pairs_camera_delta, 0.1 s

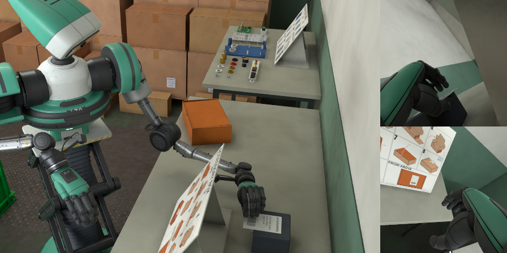R -294 238 1216, 8 91 42, 73 24 -64, 68, tips 15 6 124, 21 88 125, 4 88 126, -12 89 121, -27 90 109. L 178 277 1364, 1 85 -53, -3 53 85, 20, tips 15 -29 124, 21 -65 125, 4 -65 125, -12 -62 122, -28 -66 110. Base. Camera 993, 2 -87 -49

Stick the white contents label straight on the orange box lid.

R: position x=+0 y=+0 z=+0 grip=+1 thumb thumb_x=+0 thumb_y=+1 thumb_z=+1 index index_x=+0 index_y=+0 index_z=+0 middle middle_x=+0 middle_y=+0 middle_z=-1 ring ring_x=+0 ring_y=+1 ring_z=+0 little little_x=+0 little_y=+0 little_z=+0 | L: position x=+0 y=+0 z=+0 grip=-7 thumb thumb_x=+0 thumb_y=-3 thumb_z=+0 index index_x=+0 index_y=+4 index_z=+0 middle middle_x=+0 middle_y=+4 middle_z=+0 ring ring_x=+0 ring_y=+6 ring_z=+0 little little_x=+0 little_y=+6 little_z=+0 | base forward=+0 left=+0 turn_left=+0.0
